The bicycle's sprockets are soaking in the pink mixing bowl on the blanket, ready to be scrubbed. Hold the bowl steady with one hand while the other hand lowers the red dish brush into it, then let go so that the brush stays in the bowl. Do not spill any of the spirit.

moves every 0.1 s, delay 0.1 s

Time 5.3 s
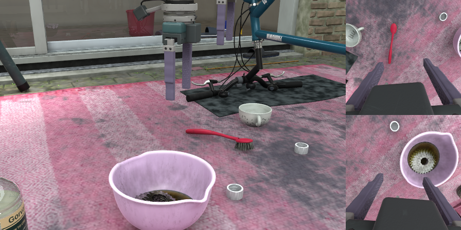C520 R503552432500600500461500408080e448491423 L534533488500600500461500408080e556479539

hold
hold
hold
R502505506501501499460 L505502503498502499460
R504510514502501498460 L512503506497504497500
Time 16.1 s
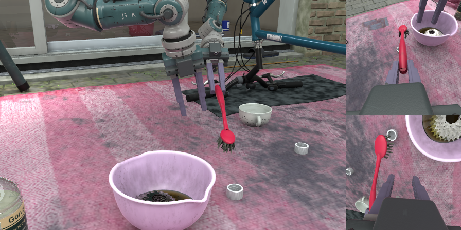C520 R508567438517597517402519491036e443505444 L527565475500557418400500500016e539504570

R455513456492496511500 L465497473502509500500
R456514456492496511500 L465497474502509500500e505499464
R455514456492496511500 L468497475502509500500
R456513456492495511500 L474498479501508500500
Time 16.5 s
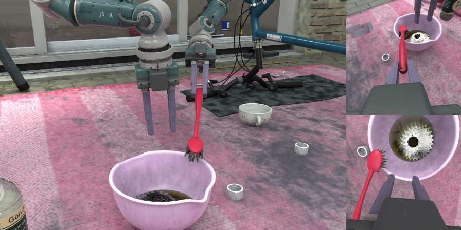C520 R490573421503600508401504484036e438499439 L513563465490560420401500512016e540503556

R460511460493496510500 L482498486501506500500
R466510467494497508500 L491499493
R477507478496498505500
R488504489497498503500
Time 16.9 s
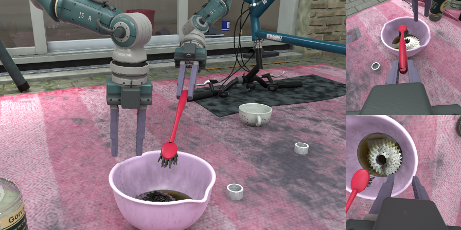C520 R474577406490600499403490479036e437496435 L507563459485561422402500519016e540503551

R496501496
hold
hold
hold
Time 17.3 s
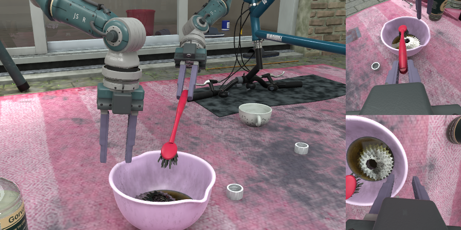C520 R472577405489599497403488478036e437496435 L507563460485561422402500519016e540503551

R500506500500501501495
R499512501
R498521500
R497526500
R496528500500501500500
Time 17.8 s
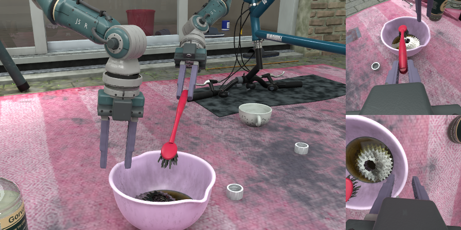C520 R471585405488599498403487479031e440499436 L507563460485561422402500519016e540503551

R496524499
R498517499
R499510499
hold
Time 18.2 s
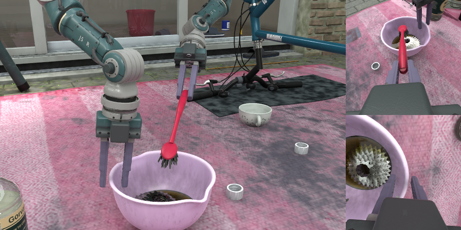C520 R470592404487599498403487480031e444502437 L507563460485561422402500519016e540503551

hold
R500500500
R500500500500500500478
hold
hold
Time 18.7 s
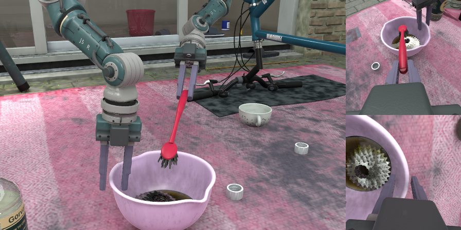C520 R470592404488599498403487480031e444502437 L507563460485561422402500519016e540503551

hold
hold
hold
R500500500500500500497
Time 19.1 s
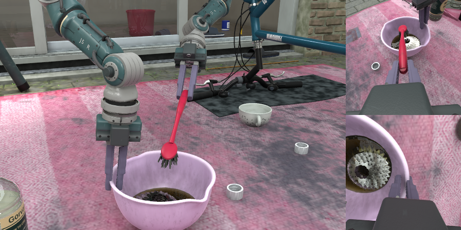C520 R470592404488599497403488480009e444502437 L507563460485561422402500519016e540503551

hold
hold
R498501502
hold
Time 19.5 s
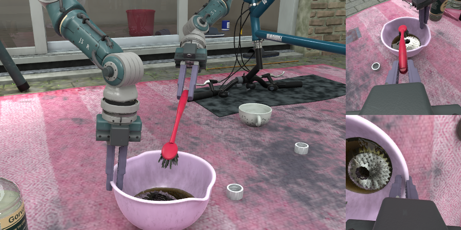C520 R471592404489599498403488480008e444502437 L507563460485561422402500519016e540503551

hold
hold
L497504499
L495508496499500500500
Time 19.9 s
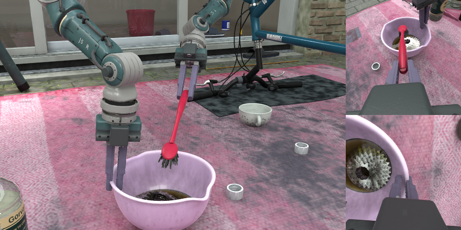C520 R471592404489599498403488480008e444502438 L507563459485561422402500519016e540503551

L493516490498499500500
L492522484
L490525480498499500500
L491525479
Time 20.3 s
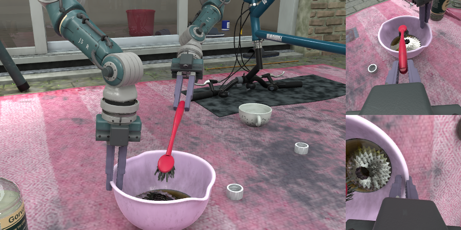C520 R471592404489599498403488480008e444502438 L504571453486559421402500518016e530508546

L492524484499499500500
L495520488
L497517491499499499500
L498514494500499500500
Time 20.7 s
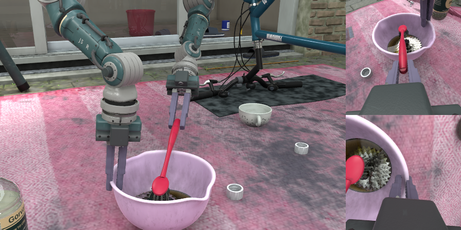C520 R471592404489599498403488480008e444502438 L502579447486558419401501517016e517510538

L497511498
hold
L500502501
hold
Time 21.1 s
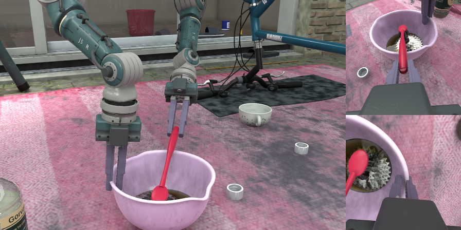C520 R471592404489599498403488480008e444502438 L501582446487558420401500517016e513509535

hold
L499500501
hold
hold
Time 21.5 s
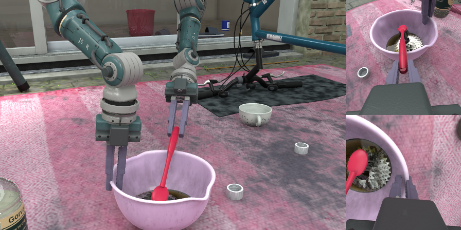C520 R471592404489599498403488480008e444502438 L501582446487558420401500516016e512509535

L500500501500500500523
hold
hold
hold
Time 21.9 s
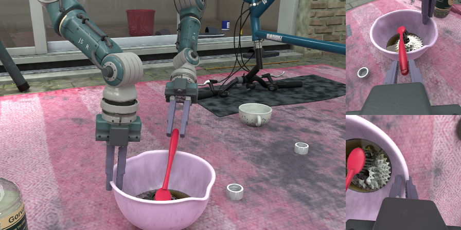C520 R471592404489599498403488480008e444502438 L501582446487558420401500517030e512509535

hold
hold
L500500503
L500498507500501500500
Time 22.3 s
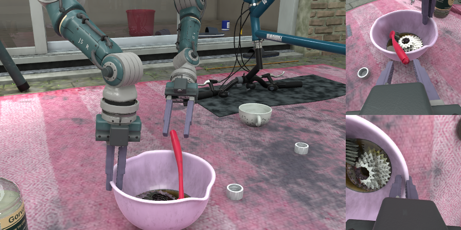C520 R471592404489599498403488480008e444502438 L501582446487558420401500517039e513509535

L502493513
L503486522
R499501502500499501524 L504479530
L504471537
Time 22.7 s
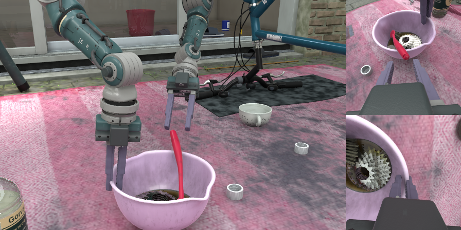C520 R471592404489599498403488480008e444502437 L503577453486558420401501517039e524510546

L504467538
L504467536e533487535
L503472528500500500500e525487526
R500500500 L502482517
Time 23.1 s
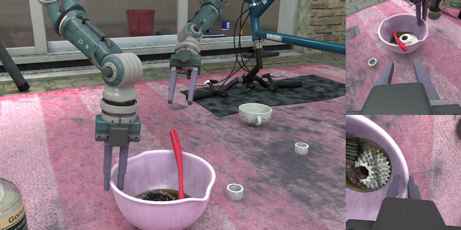C520 R470593405488599498403488480024e444502438 L505565467486559420401500517039e537506559

R500497498 L501490506
R500492498500499501500
R500484500500498501500
R502472501
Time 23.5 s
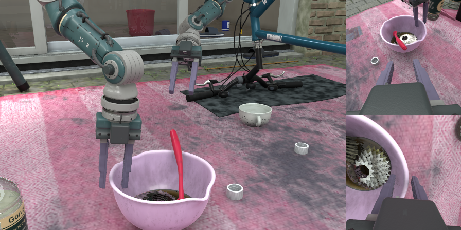C520 R470590404487599498403487478032e442501437 L505562469486559420401500517039e538505561

R503461502
R505453502
R506452501
R506460500
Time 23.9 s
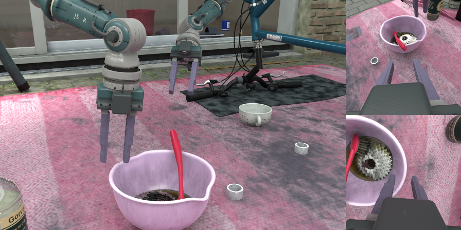C520 R472573405487599497403487478032e435494435 L505562469486558420401500517039e538505561

R505472501
R503486501
hold
hold
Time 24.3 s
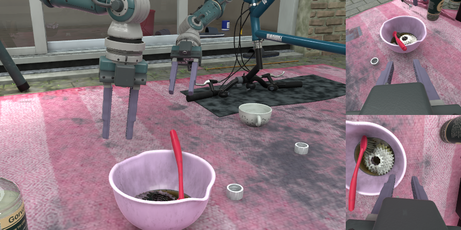C520 R473565405487599497403487478032e434492433 L505562469486558420401500517039e538505561

hold
hold
R500500500
hold
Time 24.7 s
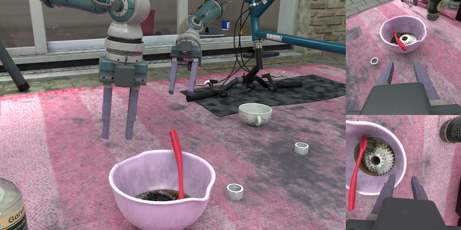C520 R473565405487599498403487478032e434492433 L505562469486558420401500517039e538505561

hold
hold
hold
hold
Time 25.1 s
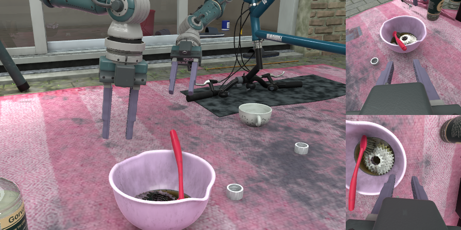C520 R473565405487599498403487478032e434492433 L505562469486558420401500517039e538505561

hold
hold
hold
hold
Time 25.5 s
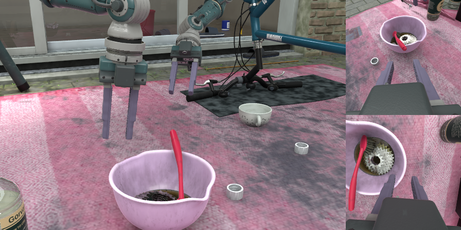C520 R473565405487599498403487478032e434492433 L505562469486558420401500517039e538505561

hold
hold
hold
hold
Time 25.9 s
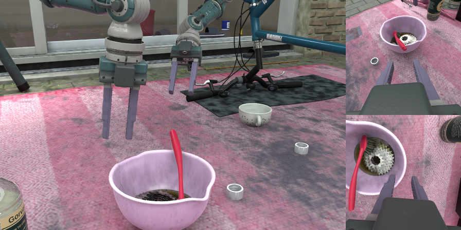C520 R473565405487599498403487478032e434492433 L505562469486558420401500517039e538505561

done
